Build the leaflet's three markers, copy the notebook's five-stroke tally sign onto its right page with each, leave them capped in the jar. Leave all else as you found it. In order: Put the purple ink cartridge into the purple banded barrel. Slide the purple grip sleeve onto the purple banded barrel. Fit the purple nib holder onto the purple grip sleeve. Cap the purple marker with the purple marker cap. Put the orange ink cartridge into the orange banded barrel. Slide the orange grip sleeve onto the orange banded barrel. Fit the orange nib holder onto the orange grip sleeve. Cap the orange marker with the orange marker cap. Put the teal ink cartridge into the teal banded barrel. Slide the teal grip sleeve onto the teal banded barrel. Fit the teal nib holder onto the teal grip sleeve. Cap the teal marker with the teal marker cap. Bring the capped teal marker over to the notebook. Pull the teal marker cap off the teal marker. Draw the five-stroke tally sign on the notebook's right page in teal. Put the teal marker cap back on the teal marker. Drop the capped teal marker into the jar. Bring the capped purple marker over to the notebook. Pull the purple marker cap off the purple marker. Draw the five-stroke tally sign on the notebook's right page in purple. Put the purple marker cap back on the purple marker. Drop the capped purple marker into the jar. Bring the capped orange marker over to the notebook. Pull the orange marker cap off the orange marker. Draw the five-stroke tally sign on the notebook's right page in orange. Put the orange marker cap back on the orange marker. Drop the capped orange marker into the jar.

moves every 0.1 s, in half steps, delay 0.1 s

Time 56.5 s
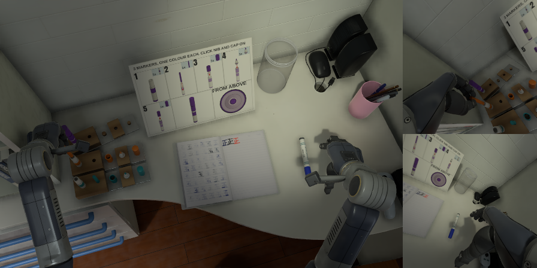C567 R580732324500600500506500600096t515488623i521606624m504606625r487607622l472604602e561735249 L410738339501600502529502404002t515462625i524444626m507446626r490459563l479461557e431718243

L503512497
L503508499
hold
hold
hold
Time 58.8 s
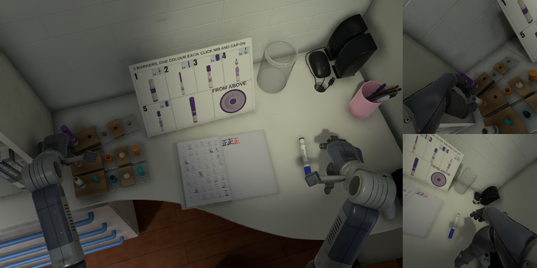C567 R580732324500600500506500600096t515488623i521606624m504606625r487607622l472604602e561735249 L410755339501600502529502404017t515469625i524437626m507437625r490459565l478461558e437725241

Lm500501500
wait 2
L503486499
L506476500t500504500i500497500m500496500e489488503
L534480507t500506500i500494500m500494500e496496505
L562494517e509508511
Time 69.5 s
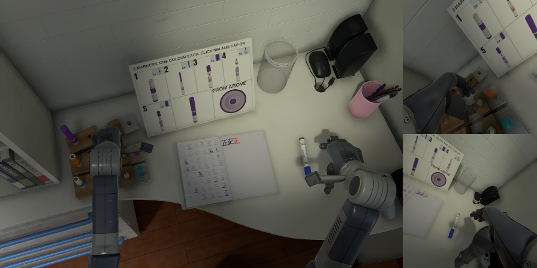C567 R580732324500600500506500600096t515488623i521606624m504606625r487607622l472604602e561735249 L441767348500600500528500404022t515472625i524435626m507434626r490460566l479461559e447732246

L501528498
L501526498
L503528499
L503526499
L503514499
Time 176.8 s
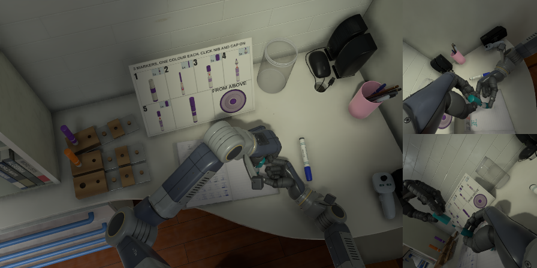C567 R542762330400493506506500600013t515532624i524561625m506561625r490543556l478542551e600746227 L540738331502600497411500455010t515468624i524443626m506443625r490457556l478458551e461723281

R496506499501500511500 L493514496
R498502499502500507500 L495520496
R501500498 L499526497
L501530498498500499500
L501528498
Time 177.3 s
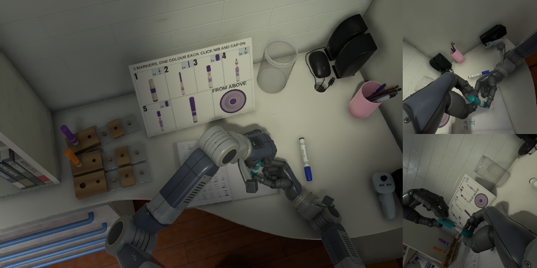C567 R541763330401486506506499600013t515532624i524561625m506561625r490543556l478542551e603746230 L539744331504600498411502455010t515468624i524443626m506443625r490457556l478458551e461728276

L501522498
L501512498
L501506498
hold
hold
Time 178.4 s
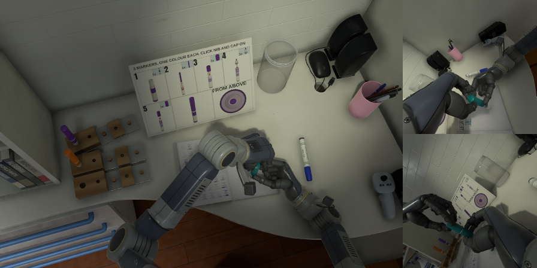C567 R541763330401486506506499600013t515532624i524561625m506561625r490543556l478542551e603746230 L539749331504600497411503455008t515467624i526444626m506444625r490457556l478458551e462730273

hold
hold
hold
Rt501506498i499497499m500497499 L499500497t505480493i494516493m500507497
Rt499500500i500499500m500499500 L499494497t504483494i495514494m500505498
Rt500499500i500502500m500502500 L501494498t504485495i495512495m500504498
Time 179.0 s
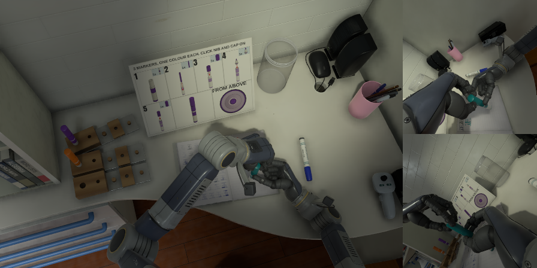C567 R541763330401486506506499600014t515532624i524561625m506561625r490543556l478542551e603746230 L539749331504600497411502455009t514467624i526444626m506443625r490457556l478458551e462730274

Rt500498500i500503500m500503500 Lt504487496i497511496
Rt500497500i500504500m500504500 Lt504488496i497510496
Rt500494500i500506500m500506500r500499502l500499501 Lt503489497i498510496m500503499
Rr500498504l500500503 Li497509496
Rt501497500m500504500r500499503l500499504 Lt502489497m500502499
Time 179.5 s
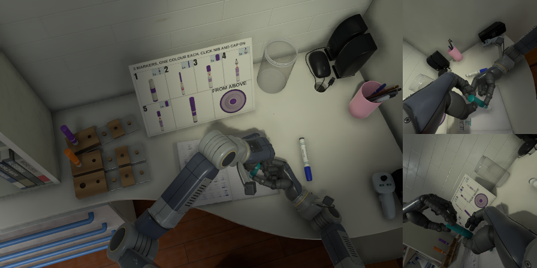C567 R541763330401486506506499600025t514527624i524567625m506567625r490542557l478541552e603746230 L539749331504600497411502455011t516469624i525443626m506443625r490457556l478458551e462729274

Rr500499506l501497504 Lt502489497i498509497
Rl501498504 Lt502490497i498508497
Rr500499505l501499504
Rr500500502
Rr500500502
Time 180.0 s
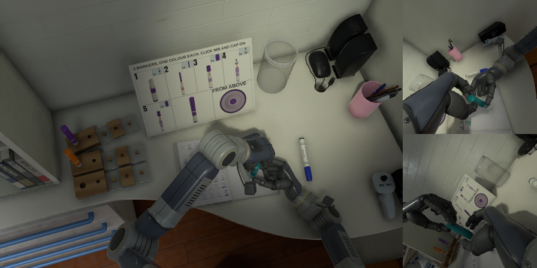C567 R541763330401486506506499600029t515525624i524569625m506569625r490540564l478539558e603746230 L539749331504600497411502455011t516469624i524442626m506443625r490457556l478458551e462729274

Lt501490498
R509498497 L501494498
R525496496 L501488498
R535492495 L501474498
R537492496 L501456498
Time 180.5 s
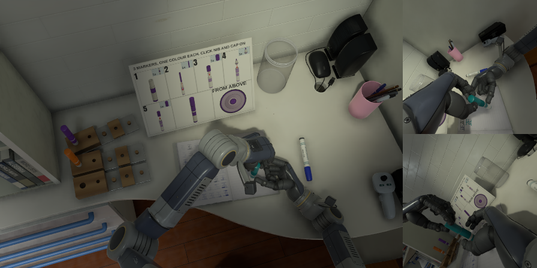C567 R543763330401486506506499600029t515525624i524569625m506569625r490540566l479539559e602746229 L539748331504600497411502455011t516469624i523442626m506443625r490457556l478458551e462729275

R528488478 L501456498e492480523
R510482444 Le494488513
R498476419 L499494496
R492476404
R490480404 Lt500490497i499508498m500502500
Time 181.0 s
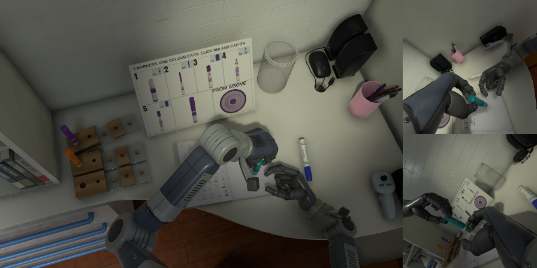C567 R549759320401486507507499600029t515525624i524569625m506569625r490540566l479539559e582745219 L539740331504600497411502455011t516469624i523442626m506443625r490457556l478458551e461726278

R493484420
R498488442
R499494470
hold
hold
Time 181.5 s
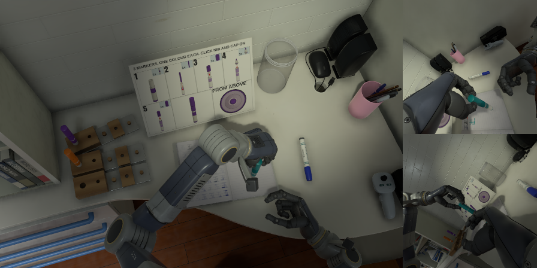C567 R548755302401486507507500600029t515525624i524569625m506569625r490540566l479539559e563737210 L539740331504600497411502455011t515468624i524442626m506443626r490457556l478458551e461726278

R501498498
L501498498
B502500498
B512499491
B525497480
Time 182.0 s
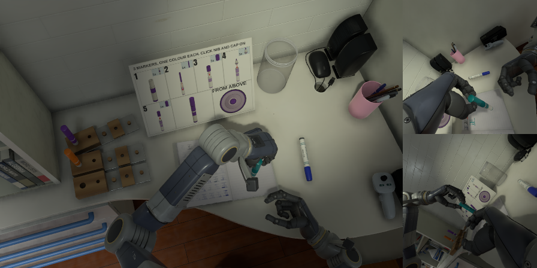C567 R548755302401486506506499600029t515525624i524569625m506569625r490540566l479539559e564737210 L539740331504600497411502455011t515468624i524442626m506443626r490457556l478458551e461726279

L502504507500500500500 B538496470
R506504508498500501500 B546495463
B547494462
R500500500 B542494466
L502494490 B533496474
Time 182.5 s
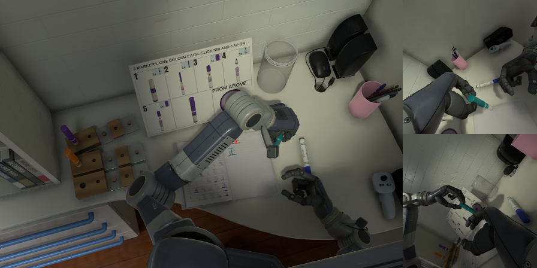C567 R562756322403485517517500598029t515525624i524569625m506569625r490540566l479539559e567737227 L556741351504600497406502465011t515468624i524442626m506443626r490457556l478458551e473726307

B519498484
R497496491
hold
hold
hold
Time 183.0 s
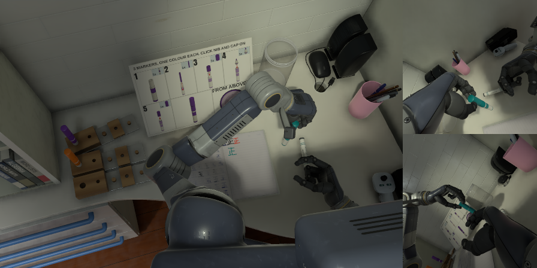C567 R569755328404485522522499597029t515525624i524569625m506569625r490540566l479539559e569737235 L565740357504600497404503471011t515468624i524442626m506443626r490457556l478458551e480726319

hold
hold
hold
hold
hold
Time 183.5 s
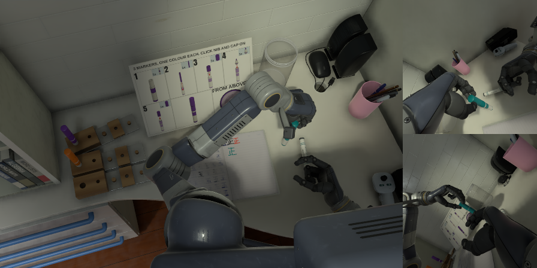C567 R569755329404485522522500597029t515525624i524569625m506569625r490540566l479539559e570737235 L566741358504600497404502470011t515468624i524442626m506443626r490457556l478458551e480726319

Lt502491498i498509497m500504498
hold
L501486504500496500500
L500462514500486500500
L498438526500476500500
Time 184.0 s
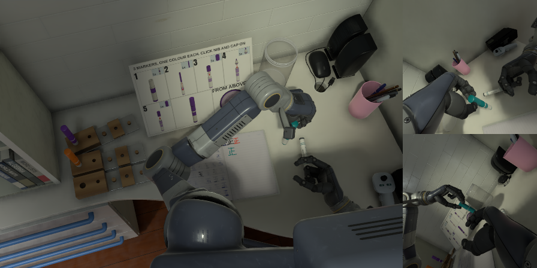C567 R569755329404485522522500597029t515525624i524569625m506569625r490540566l479539559e570737235 L566739359504600497405502469011t516469624i524443626m506444626r490457556l478458551e480725320

L499422534500470500500
L500414536500468500500
L500412538500466500500
L498412538502466500500e515438549
L498414538502466500500e515434545
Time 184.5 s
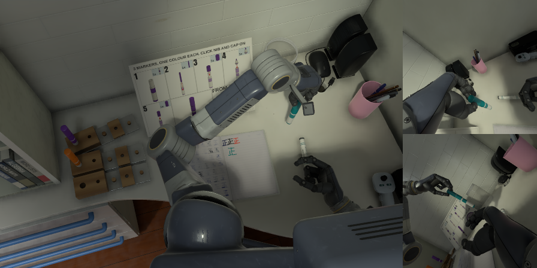C567 R569755329404485522522500597029t515525624i524569625m506569625r490540566l479539559e570737235 L565719368505600498417502445011t516469624i524443626m506444625r490457556l478458551e483714331

L499426544500466500500
L499446557500468500500
L497468570500468500500
L497484581502468500500
L497496585502468500500
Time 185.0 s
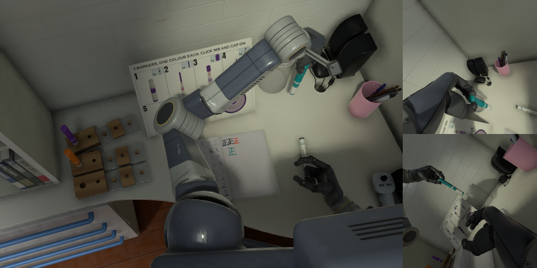C567 R569755329404485522522500597029t515525624i524569625m506569625r490540566l479539559e570737235 L564702386505600499441502419011t516469624i524443626m506444625r490457556l478458551e490698342

L496500587502468500500
L496500587502468500500e524466514
L496498587502468500500m500502499
L498498579502472500500
L499500559502478500500
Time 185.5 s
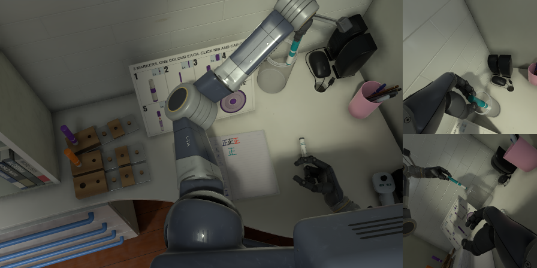C567 R569755329404485522522500597029t515525624i524569625m506569625r490540566l479539559e570737235 L563702408505600500465502406011t516469624i524443626m506444625r490457556l478458551e496691345

L498500538502486500500
L499500522502492500500
L501498508502496500500
L500498500502498500500
hold
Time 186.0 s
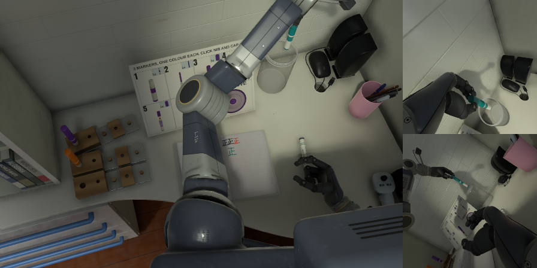C567 R569755329404485522522500597029t515525624i524569625m506569625r490540566l479539559e570737235 L563702418504600501477502403011t516469624i524443626m506443625r490457556l478458551e501686346

hold
hold
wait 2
L504514488
L507532479498500500500
L505552483
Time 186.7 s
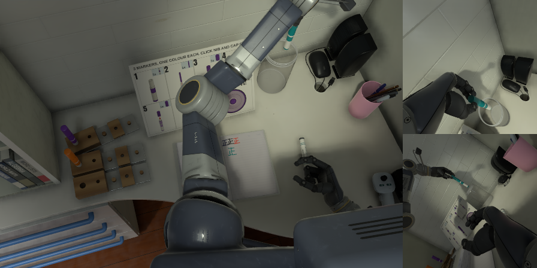C567 R569755329404485522522500597029t515525624i524569625m506569625r490540566l479539559e570737235 L564704417504600502477503403011t516469624i524443626m506443625r490457556l478458551e501689345

L501568492
L500582498e488542486
L502588498e486542484
L501582496
L501570496
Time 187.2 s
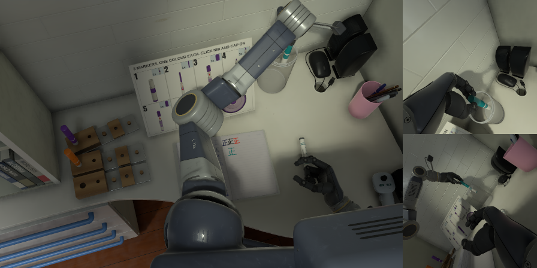C567 R569755329404485522522500597029t515525624i524569625m506569625r490540566l479539559e570737235 L564723415505600501477502403011t516469624i524443626m506443625r490457556l478458551e498698342

L500552498
L500540498
L500536498
L500532498
L500518498
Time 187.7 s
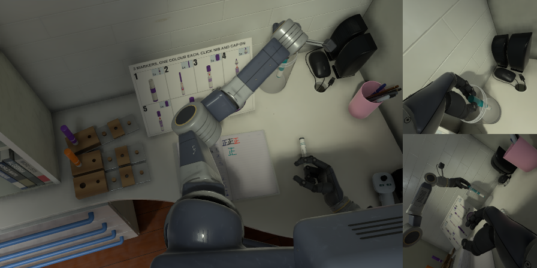C567 R569755329404485522522500597029t515525624i524569625m506569625r490540566l479539559e570737235 L564738415505600501477502403011t516469624i524443626m506443625r490457556l478458551e498707339

L500504498
hold
hold
Lt501493498i498506498m500501499
Lt500498500i499502500m500501500
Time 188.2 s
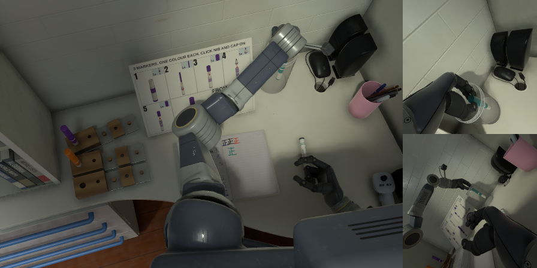C567 R569755329404485522522500597029t515525624i524569625m506569625r490540566l479539559e570737235 L564740415505600501477502403011t516469624i524443626m506443625r490457556l478458551e498707338

Lt500501500i500499500m500499500
Lt500502500i500498500m500498500
Lt500503500i500497500m500496500
Lt500503500i500497500m500496500
Li500497500r500500501
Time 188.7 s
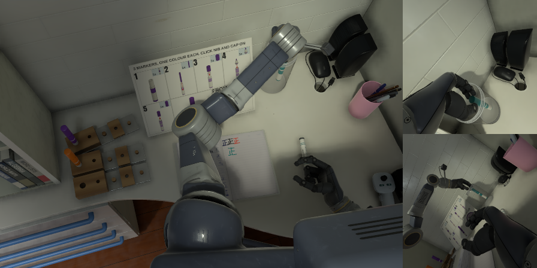C567 R569755329404485522522500597029t515525624i524569625m506569625r490540566l479539559e570737235 L564740415505600501477502403017t515472625i524440627m506440626r490457556l478458551e498707338

Lt500499500i500496499m500497500r500502504l500500503
Lt500497500i500497499r500501504l501502505
Li500499499r500502507l501503504
Ll501502504
Lr500501505l500500503
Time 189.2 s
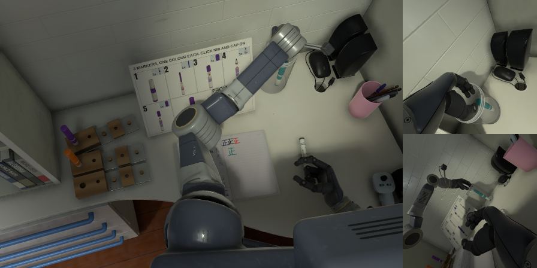C567 R569755329404485522522500597029t515525624i524569625m506569625r490540566l479539559e570737235 L564740415505600501477502403020t515471625i524436625m506437626r490460562l479461556e498707338

Lr500500502l500500503
Lr500500502
hold
hold
hold
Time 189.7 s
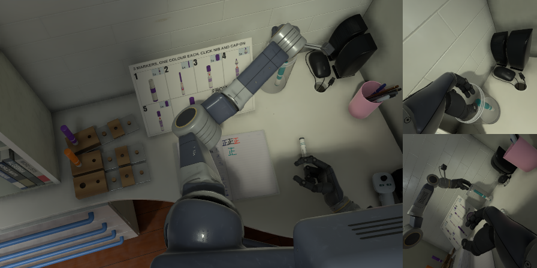C567 R569755329404485522522500597029t515525624i524569625m506569625r490540566l479539559e570737235 L564740415505600501477502403019t515471625i524436625m506436626r490460566l478461559e498707338

hold
hold
hold
hold
hold
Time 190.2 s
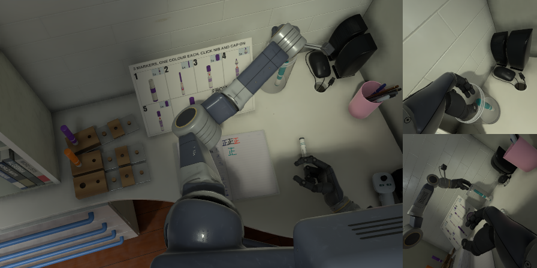C567 R569755329404485522522500597029t515525624i524569625m506569625r490540566l479539559e570737235 L564740415505600501477502403019t515471625i524436625m506436626r490460566l478461559e498707338

L500472498
L498450498
L501460496
hold
L500498498
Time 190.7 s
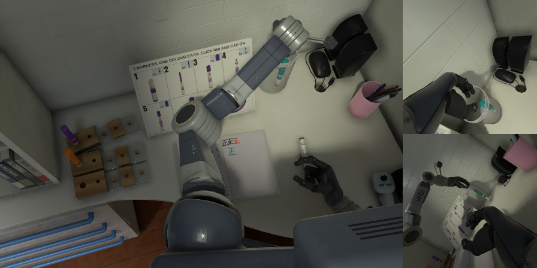C567 R569755329404485522522500597029t515525624i524569625m506569625r490540566l479539559e570737235 L564733415505600501477502403019t515471625i524436625m506436626r490460566l478461559e498704340

hold
hold
hold
B497503500
B489510500
B478520500
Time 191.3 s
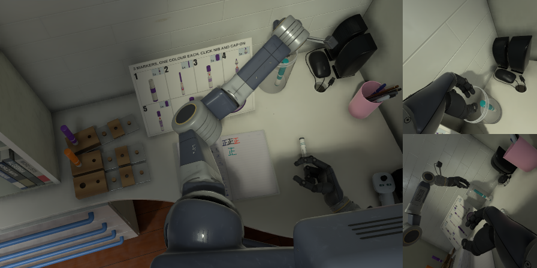C567 R569755329404485522522500597029t515525624i524569625m506569625r490540566l479539559e569737234 L564733415504600501477502403019t515471625i524436625m506436626r490460566l478461559e498704339

B468530499
B461536499
B459538500
B462535500
B469529499
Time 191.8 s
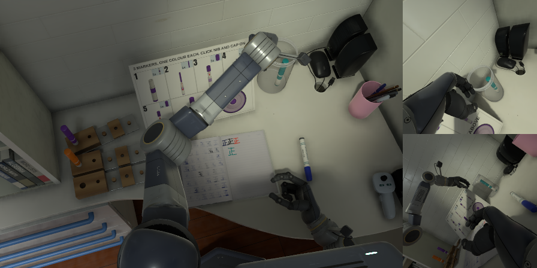C567 R549755315404485522522499597029t515525624i524569625m506569625r490540566l479539559e549737221 L544733401505600501477502403019t515471625i524436625m506436626r490460566l478461559e478705326

B478521499
B489511500
hold
hold
hold
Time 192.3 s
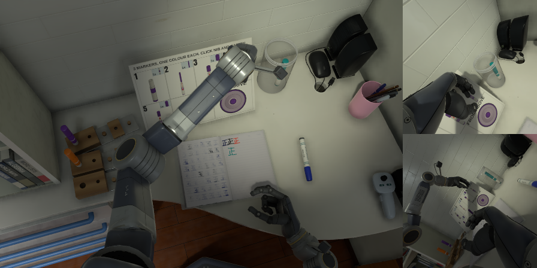C567 R537755307404485523523500597029t515525624i524569625m506569625r490540566l479539559e538737214 L533733394505600501477502403019t515471625i524436625m506436626r490460566l478461559e467704319

hold
hold
hold
hold
hold
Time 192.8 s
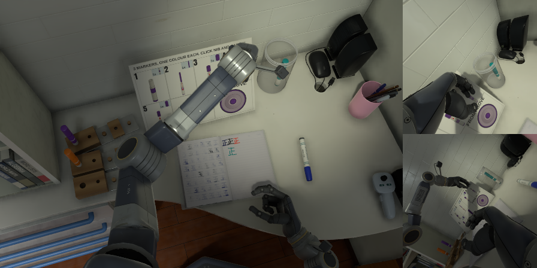C567 R538755308404485522523500597029t515525624i524569625m506569625r490540566l479539559e538737214 L533733394505600501477502403019t515471625i524436625m506436626r490460566l478461559e467704319

hold
L468500487500496500500t500501500i500499500m500499500
L433502477500490500500t500506500i500493500m500493500
L409504474500488500500
L401504471500488502500
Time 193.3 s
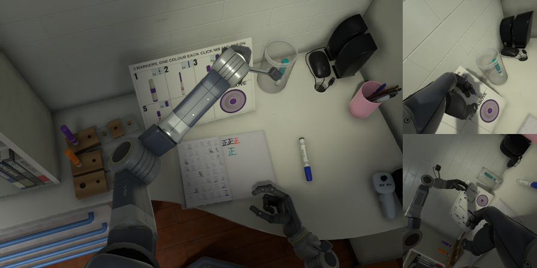C567 R538755308404485522523500597029t515525624i524569625m506569625r490540566l479539559e538737214 L526734392504600501480502402022t515472625i524434625m506435626r490460566l478461559e462708317

L398506468500486502500e435530464
L398506468498486502500
L398506468498486502500
L398506468498486502500
L396506468498486502500
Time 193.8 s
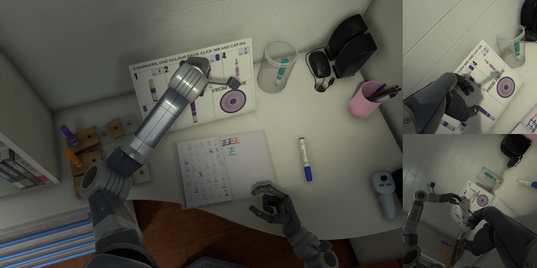C567 R538755308404485522523500597029t515525624i524569625m506569625r490540566l479539559e538737214 L498735384504600501493501400032t515476625i524429625m506430626r490460566l478461559e445717306

L398506468500486502500e455522451
L398506468500486502500e457518449
L398506468498486502500e466518448
L398504468498486502500e471518449
L400504468500486502500e473516449
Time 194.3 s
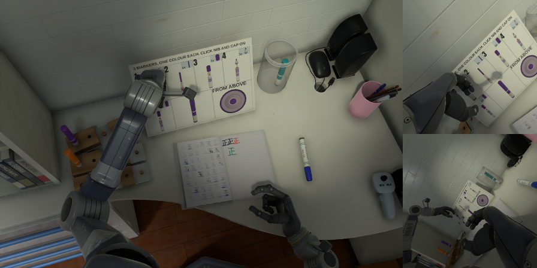C567 R538755308404485522523500597029t515525624i524569625m506569625r490540566l479539559e538737214 L470737376503600501507501400032t515476625i524429625m506430626r490460566l478461559e433724291

L400504468500486502500e477514450
L398504468500486502500e481512453
L398506468498486502500e483510455
L398506468498486502500e484506459
L398504468500486502500e486504461
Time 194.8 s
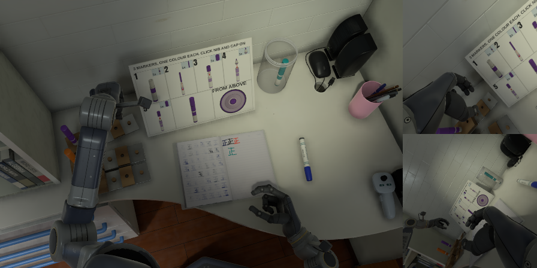C567 R538755308404485522523500597029t515525624i524569625m506569625r490540566l479539559e538737214 L441739367502600501520500402032t515476625i524429625m506430626r490460566l478461559e427728277

L400504468500486502500e487504464
L400504468500486502500e487500468
L404504469500486502500
L423502476500488502500
L446502482500492502500
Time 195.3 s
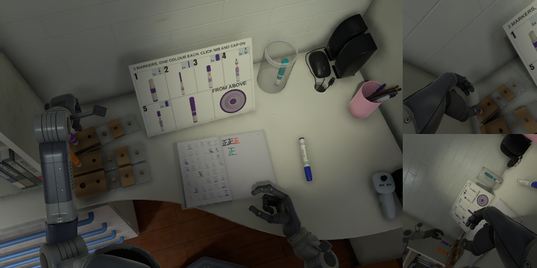C567 R538755308404485522523500597029t515525624i524569625m506569625r490540566l479539559e538737214 L413741359501600500533500405032t515476625i524429625m506430626r490460566l478461559e424729267

L469500489500496500500
L485500494500498500500
L493498495
hold
hold
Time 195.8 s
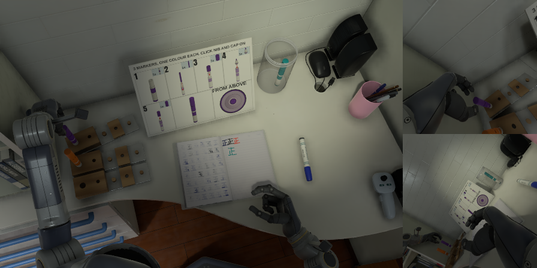C567 R538755308404485522523500597029t515525624i524569625m506569625r490540566l479539559e538737214 L405742357500600500536500407032t515476625i524429625m506430626r490460566l478461559e423728265

hold
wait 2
L504498499
hold
hold
L502496498
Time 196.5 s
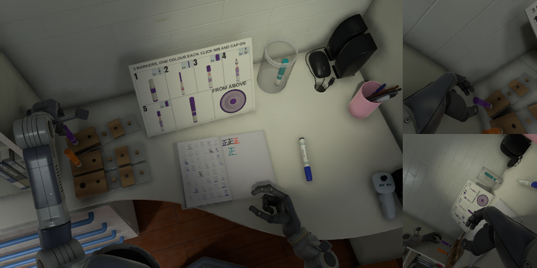C567 R538755308404485522523500597029t515525624i524569625m506569625r490540566l479539559e538737214 L405742357500600500536500407032t515476625i524429625m506430626r490460566l478461559e423728265

hold
hold
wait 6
L500512498
L500524498
L500530498500498500500
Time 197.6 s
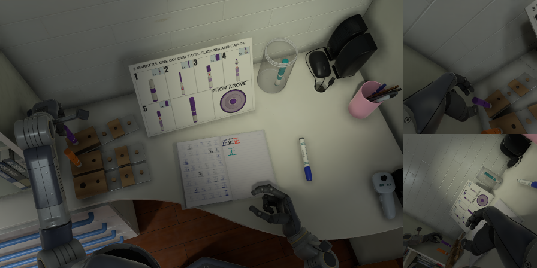C567 R538755308404485522523500597029t515525624i524569625m506569625r490540566l479539559e538737214 L405743357500600500537500407032t515476625i524429625m506430626r490460566l478461559e423729265

L501528496
L503516496
hold
L502498498
Lt500494500i500504500m500505500
Lt500493500i500505500m500506500
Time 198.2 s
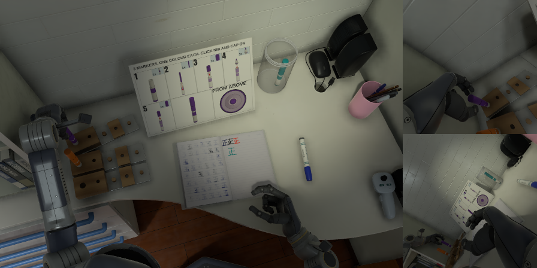C567 R538755308404485522523500597029t515525624i524569625m506569625r490540566l479539559e538737214 L405748357500600500537500407032t515476625i524429625m506430626r490460566l478461559e426731264

Lt500493500i500505500m500506500
Lt500494500i500505500m500506500
Lt500495500i500505500m500506500
Lt500495500i500505500m500506500
Lt500499500i500505500
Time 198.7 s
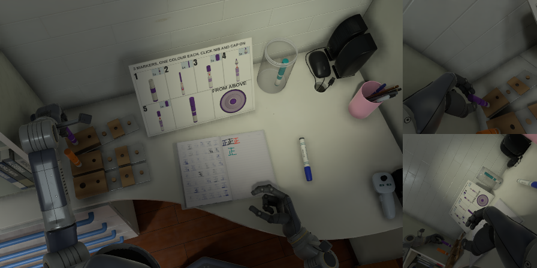C567 R538755308404485522523500597029t515525624i524569625m506569625r490540566l479539559e538737214 L405748357500600500537500407015t515467625i524437625m506438626r490460566l478461559e426731264

Lt500496499i499501500m500502499
Lt500491497i499502499m500503498r500500498l501500499
Lt501489497r500500497l501500497
Li499505498m500505498
Lt500491498r500500497
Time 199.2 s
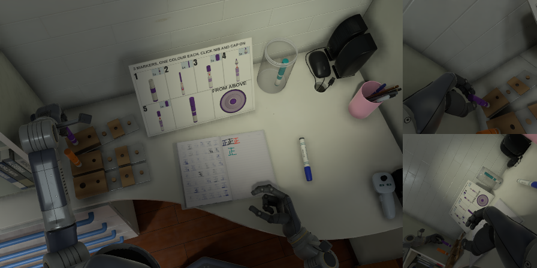C567 R538755308404485522523500597029t515525624i524569625m506569625r490540566l479539559e538737214 L405748357500600500537500407012t515466625i524438626m506440626r490460565l479461558e426731264

Lt500492498r500500497l500500498
Ll500500498
Lt500491497r500500497l500499498
R504500503t500498500i500503500m500502500 L500494498
R517504523500500498500 L500476498
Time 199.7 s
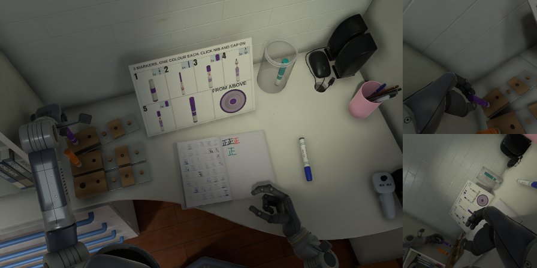C567 R538755308404485522523500597029t515525624i524569625m506569625r490540566l479539559e538737214 L405748357500600500537500407011t515466625i524438625m506441626r490460561l479460554e426731264

R531510545499500496500t500498500 L502456498r500499498l500499498e478482509
R543514565499500494500 L502448498e474478510
R547516574499502494500 L509452497500502502500e480480511
R539514559499502496500 L542468490500514500500r500498499e498496502
R528510541498502498500 L578488482500528500500e513512492
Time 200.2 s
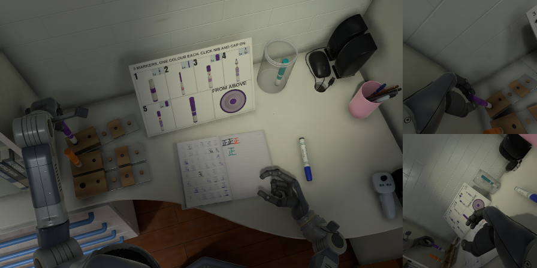C567 R546758322403489522522499597034t515523624i524572625m506571625r490540566l479539559e555744219 L405739357500600500537500407011t515466625i524438625m506441626r490459558l478459552e421727266

R517504523498502498500 L599498477500534500500e520520487
R508500511 L605500478500536500500e520520491
L607500478500538500500e519516495
L607500478498538498500
L607500478498538498500
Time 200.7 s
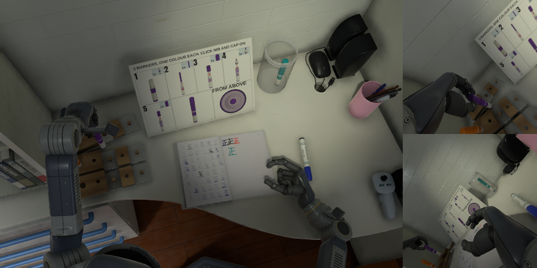C567 R550760328403491523523500597034t515523624i524572625m506571625r490540566l479539559e567746222 L431737352499600500507500400011t515466625i524438625m506441626r490458557l478459552e426731263

R502500498 L607498478500538500500
L607498478500538500500e513506508
L607500476498536498500e508502511
L607500478500536498500e509502518
L607500478500538500500e508502524
